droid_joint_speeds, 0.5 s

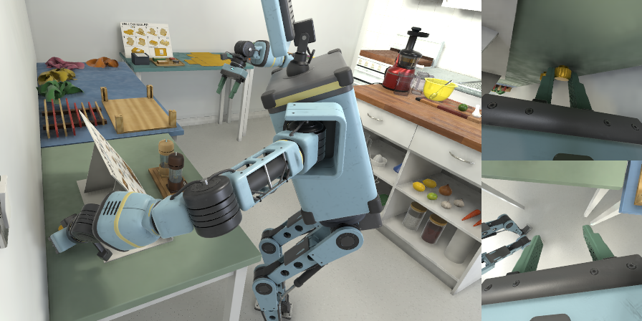R joints 142 87 -98 127 -69 75 -19, 404 -324 241, 25 42 -87, 86 -51 0, 66. L joints 107 64 -106 73 -58 22 -38, 649 460 19, 66 -29 -69, 41 91 1, 24. Torso joints 403. Base. Camera 129 1024 678, 11 -87 -49, -98 -18 11

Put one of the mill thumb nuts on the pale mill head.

[0.00, 0.00, 0.00, 0.00, 0.00, 0.00, 0.00, 0.40, 0.10, 0.32, -0.06, 0.34, -0.15, 0.00, 0.09, 1.00, 0.000, 0.000, 0.000, 0.000]
